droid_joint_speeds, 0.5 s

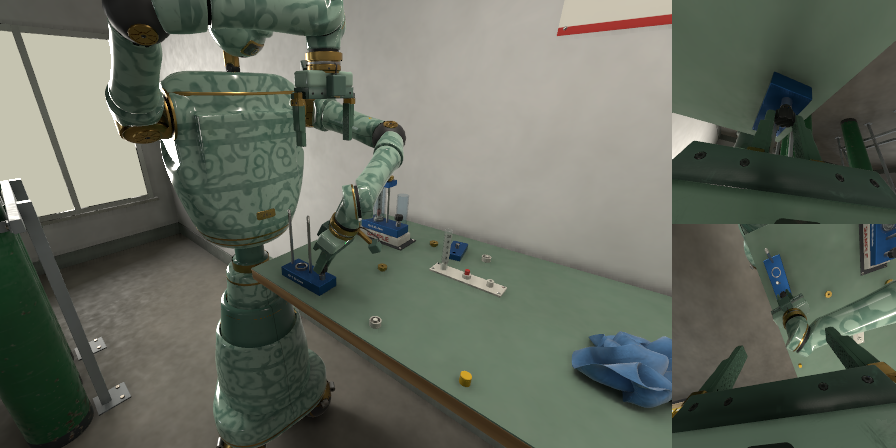R joints 127 8 -100 86 -91 107 -139, 411 15 384, 0 0 -100, 0 100 0, 110. L joints 82 14 -104 80 -98 91 51, 380 20 69, -45 -13 -88, 30 -96 -1, 26. Torso joints 401. Base. Camera 925 -401 467, -70 60 -39, 65 76 -1

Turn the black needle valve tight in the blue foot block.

[0.00, 0.00, 0.00, 0.00, 0.00, 0.00, 0.00, 0.00, 0.15, -0.36, -0.27, -0.28, -0.03, 0.31, -1.06, 0.82, 0.000, 0.000, 0.000, 0.000]
